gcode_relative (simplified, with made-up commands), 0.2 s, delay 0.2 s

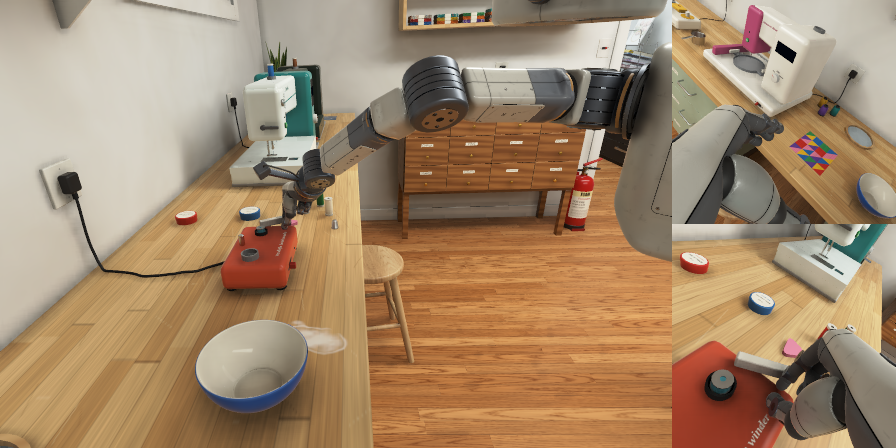R 317 -680 72, 12 -28 -95, -51 -84 18, 0, tips 20 41 122, 15 64 126, 6 43 74, -10 40 64, -22 39 60. L 444 82 377, 21 -80 -57, -97 -26 0, 96, tips 15 12 123, 21 -106 124, 4 -106 125, -13 -107 122, -28 -104 102. Camera 788 16 445, -61 -68 -42, -73 68 -4

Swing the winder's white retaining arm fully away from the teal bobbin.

T1 G91 G1 X0.0 Y0.0 Z0.0 A0.0 B0.0 C0.0 S22.1
T1 M100 (thumb) -2.7 -3.5 -0.9
T1 M100 (index) -0.2 -1.0 0.2
